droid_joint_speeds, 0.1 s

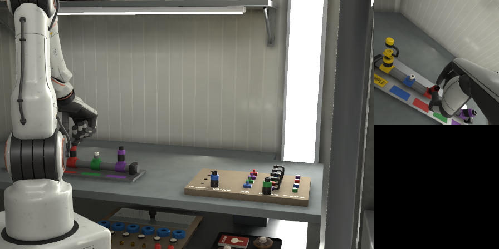R joints -54 1 125 -44 28 47, 401 412 81, 0 0 -100, 87 49 0, 12, tips 24 42 155, 25 90 157, 9 61 99, -14 58 85, -31 57 77. Torso joints 459. Base. Camera -445 -993 472, 69 70 -19, 71 -70 1

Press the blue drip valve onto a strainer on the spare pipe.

[0.00, 0.00, 0.00, 0.00, 0.00, 0.00, 0.91, -0.003, -0.002, -0.010, 0.000, 0.000, 0.000, 0.000, -0.010, -0.022, 0.000, 0.000, 0.000, 0.000, 0.000, 0.000, 0.000, 0.000, 0.000, 0.00]
